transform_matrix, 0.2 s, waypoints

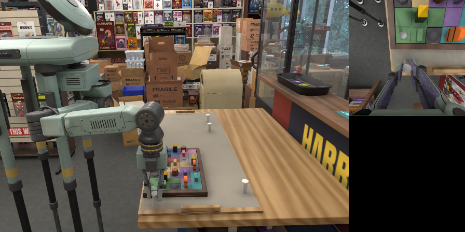R 500 -452 60, 0 0 -100, 100 -1 0, 19. Base. Camera 564 -1132 550, 0 94 -34, 100 -1 -2
matrix: 0.010 1.000 0.000 0.500 1.000 -0.010 0.004 -0.452 0.004 0.000 -1.000 0.060; gripper: 0.019
base: 0.000 0.000 0.000

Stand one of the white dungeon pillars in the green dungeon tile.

matrix: 0.010 1.000 -0.001 0.500 1.000 -0.010 0.004 -0.448 0.004 -0.001 -1.000 0.078; gripper: 0.010
